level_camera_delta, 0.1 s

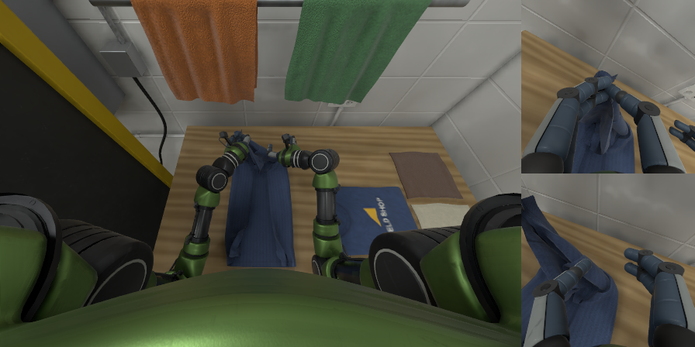R 71 569 444, -27 47 84, 89 -21 40, 46, tips 0 -32 145, 12 31 147, -12 31 147. L -83 541 452, 0 41 91, 91 -38 17, 0, tips 0 5 145, 12 -4 146, -12 -6 145. Base. Head 0 62. Camera 1550, 0 88 47, 100 0 0

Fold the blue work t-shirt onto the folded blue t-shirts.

R492509500500485485499t500501501i500500499m500500500 L500500500t500468477i500526485m500522487 B500500500
